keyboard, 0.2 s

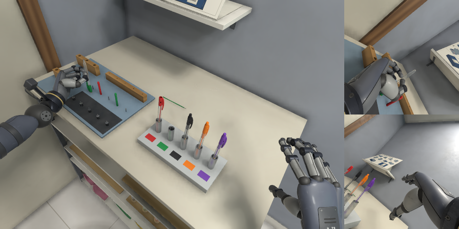R 257 372 215, -7 42 90, -3 -91 42, 96, tips 15 -12 123, 21 106 124, 4 106 125, -13 107 122, -28 104 102. L -270 456 621, 80 -7 59, 59 1 -81, 0, tips 19 -35 107, 19 -54 108, 7 -45 64, -10 -42 57, -22 -41 52. Base. Camera 553, 6 72 69, 100 -8 0

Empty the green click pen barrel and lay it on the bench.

L> a10 w3 q2
